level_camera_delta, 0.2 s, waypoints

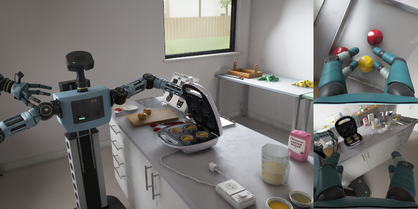R -544 294 1116, 91 41 7, -2 22 -98, 112, tips 19 -66 131, 19 66 131, -19 66 131, -19 -66 131. L 275 664 1784, 35 86 36, 72 0 -70, 30, tips 19 23 130, 19 -22 130, -19 -25 131, -19 27 131. Base. Camera 700, -1 30 95, 100 5 0

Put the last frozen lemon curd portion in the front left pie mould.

R500500500500500500500 L500500500500500500487t500495499i500508498m500513496r500486496 B500500500
